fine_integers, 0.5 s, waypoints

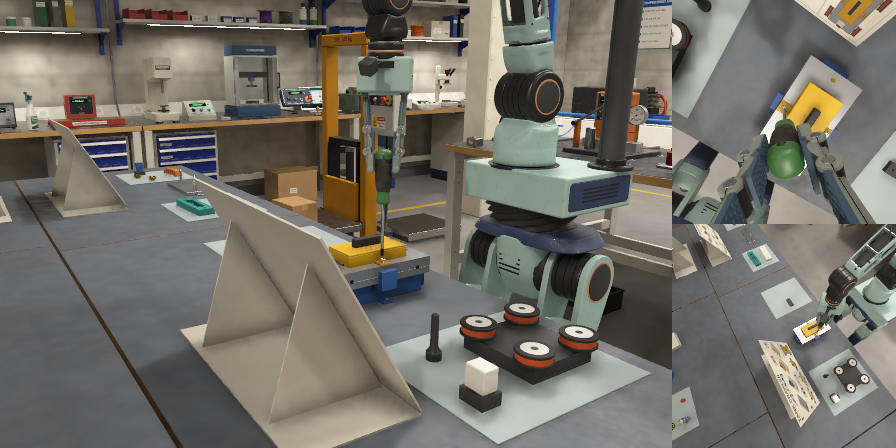R 415 5 272, 0 0 -100, 73 -68 0, 31. Base. Camera 1078 878 442, -52 -81 -26, -84 54 0
41516,461,27166,28754,12587,51,3083,0,0,0

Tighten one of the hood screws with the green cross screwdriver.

40997,686,27204,17815,25913,49,0,-2,4,1
